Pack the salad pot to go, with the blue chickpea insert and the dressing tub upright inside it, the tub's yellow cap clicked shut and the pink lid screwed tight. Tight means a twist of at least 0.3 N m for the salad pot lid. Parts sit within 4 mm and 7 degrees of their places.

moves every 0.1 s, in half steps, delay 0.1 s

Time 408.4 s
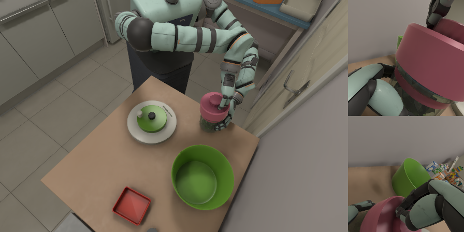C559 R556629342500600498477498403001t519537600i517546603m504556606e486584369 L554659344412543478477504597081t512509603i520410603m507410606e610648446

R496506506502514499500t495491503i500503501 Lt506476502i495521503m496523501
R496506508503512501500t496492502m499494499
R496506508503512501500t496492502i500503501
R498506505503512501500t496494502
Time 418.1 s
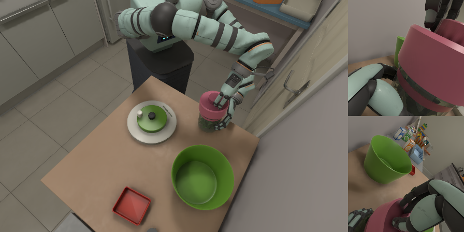C559 R555628340499600498429497429020t513524605i518558606m503554606e501580381 L554659344412542478478505597081t511510603i518413603m503412606e610648446

Rm500493496 Lt508475502
Ri501499500
R499498509t500496500i501504500m500500497
R500500511502506499500t500490500i501511500m500507498
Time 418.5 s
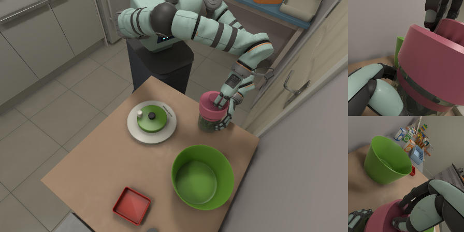C559 R555628340499600497430497429018t513524605i518556606m502553605e501580381 L554659344412542478478505597081t511510603i518412603m503411606e610649446

R500502513504506499500t500485500i500518499m499514499
Rt500482500i500523498m500519499
Rt500477499i499526496m500522499
R498498505t500479498i499513499m500522498
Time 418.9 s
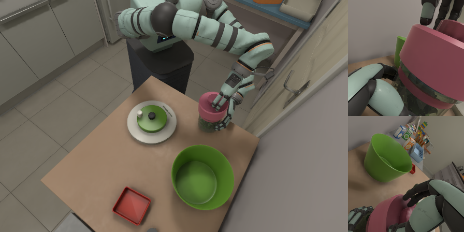C559 R555629341499600499428499430054t513508605i518578605m503572604e501580381 L554659344412542478478505597081t515509603i517412603m502411606e610648446

R498490505499496498500t500490499i499502501m500517498
R495482508501486497500t500498500i500496502m500506501
R493480511502480499500m501497503 Lt498476502i501518503m503519501
R493478509502478499500m501493503 Lt496476502
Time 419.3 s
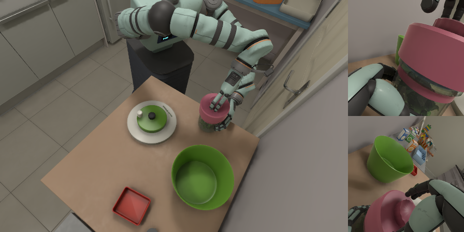C559 R555628342500600500432500427081t512494604i517585605m503590602e499578381 L554659343412542479478503597081t520509603i515412603m500413606e610648446

R495482508502474499500i500499500
R496490506502468499500 Lt495476502i502518503
R497496503502458499500
R496498501499444498500 Lt496476502
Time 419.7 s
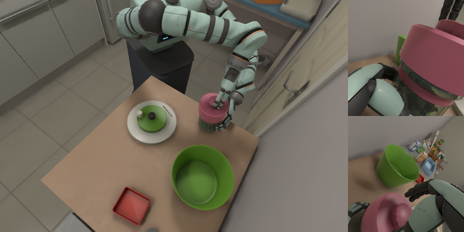C559 R555625343500600501452501412076t512495604i518583605m504584605e492576378 L554659343412542479478503597081t516509603i516412603m502412606e610648446

R496498501499434498500
R496498501502428499500 Lt496476501m502520500
R499498503502432499500
R499498503499444498500
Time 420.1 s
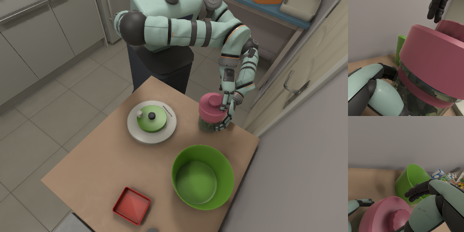C559 R554625343500600501501501400076t513495604i518583605m504584605e480581369 L554659343412542479478503597081t513509603i517412603m503411606e610648446

R499496503499462498500
R499496503500484500500
hold
R499496503500500500500
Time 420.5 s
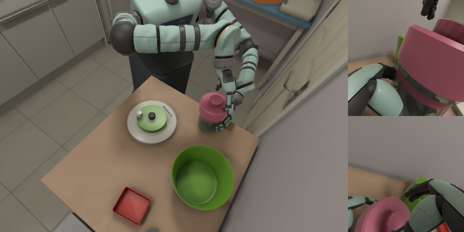C559 R554625343501600501524500403076t513495604i518583605m504584605e473586365 L554659343412542479478503597081t512508603i517412603m504411606e610648446

R499496503
hold
R499498503 Lt499487502i500510502m500512501
Lt500499500i500501500m500501500
Lt500501500i500499500m500499500
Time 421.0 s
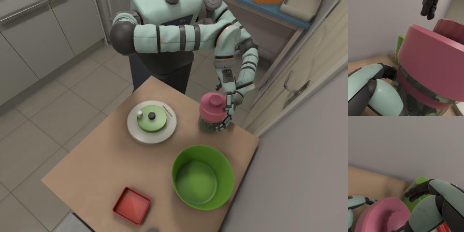C559 R554625343501600501524500403076t513495604i518583605m504584605e473586365 L554659343412542479478503597081t512509603i518411603m504411606e610648446

L499496503t500502500i500499499m500499499
Lt500502500i500499499m500499499
Li500498498m500498498
Lt500507497i500490494m500492495
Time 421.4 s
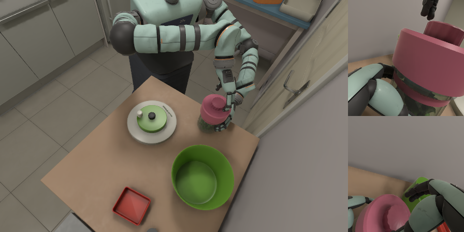C559 R554625343501600501524500403076t513495604i518583605m504584605e473586365 L554659343412542479478503597081t512512603i517408601m503408605e610648446

Lt501510494i500487492m500494496
Lt501507496i500491495m500497498
Lt501502498i500498499
Lt499498500i500502502
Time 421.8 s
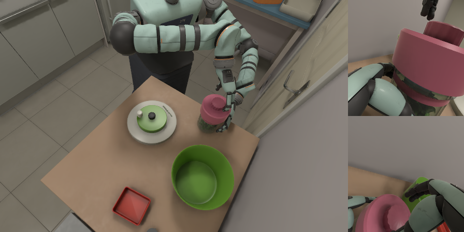C559 R554625343501600501524500403076t513495604i518583605m504584605e473586365 L554659343412542479478503597081t513520598i517397595m503403601e610648446

Lt500498501i500504503
Lt498499500i500504503
Lt501500500i500504503
hold
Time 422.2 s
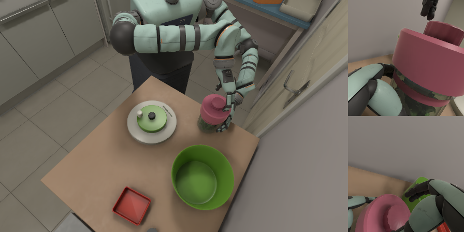C559 R554625343501600501524500403076t513495604i518583605m504584605e473586365 L554659343412542479478503597081t512518599i517401598m503403601e610648446

L495496504502500499500t501497502i500503502m500505503
L486496503504500501500i501505503
L484496502504500501500m500505503
Lt500497502i500505503m500506502
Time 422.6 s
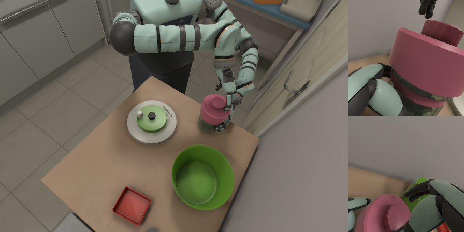C559 R554625343501600501524500403076t513495604i518583605m504584605e473586365 L553659343412542480478501597081t513516600i518405601m503407604e610647445

Lt500495502i500499499m500506501
Lt500494503m500505501
Lt501487504i500508503
Lt501475504i499517505m500509501
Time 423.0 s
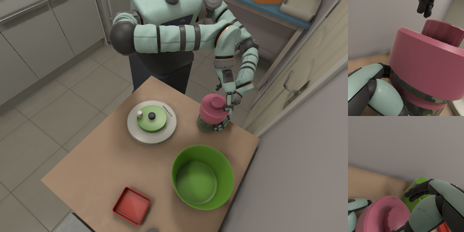C559 R554625343501600501524500403076t513495604i518583605m504584605e473586365 L552659343412542480478500598081t512514602i518405601m503410605e610646445

Lt502463503i499525505m500515501
Lm500516501
Lm500516501
R494500502t500505500i500494500m500495500 Lt501467502
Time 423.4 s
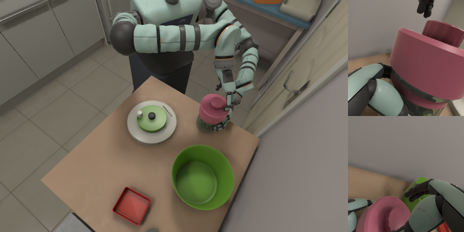C559 R554625343501600501524500403076t513495604i518583605m504584605e473586365 L552659343412542480478500598081t512509603i518410603m503411605e610646445

R483506500 Lm500515501
R478514497t500505500i500494500m500495500
R485520499t500505500i500496500m500495500
R494522502t500502500m500499500
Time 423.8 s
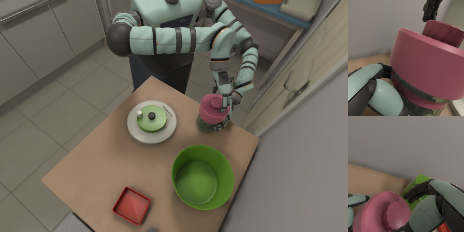C559 R551627343501600500524500403065t513500604i518577605m504578605e470586364 L552659343412542480478500598081t512509603i518410603m503411605e610646445

R499520503t500512501i500492501m500496500
R501518502t500501500i500498500m500499500
R501514502t501511500i500493500m500496500
R499516503t500497499i500503499m500499500
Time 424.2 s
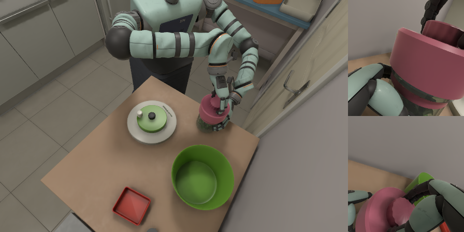C559 R551631343501600500524500403054t513507605i517571605m504575605e470588363 L552659343412543480478501598081t512509603i518410603m503411605e610647445

R499520503i500503500
R501522502i500504500m500498501
R500522500t500496500i500505500
Rm500497501
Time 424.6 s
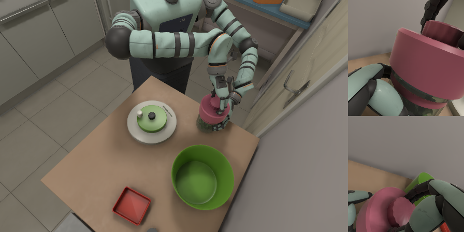C559 R551631343501600500524499403054t512507604i517571605m504576605e470589363 L552659344412542480478500598081t512509603i517410602m503410605e609647445

Rt501495500i501506500
Rm500497501
R499522503t500505501i500495501m500494501
Rt500511501i500488501m500489501
Rt500513500i500488500m500488500
Rt500512500i500490499m500488500 Lt503468502i500521504m500517501
Rt501511500m500488500
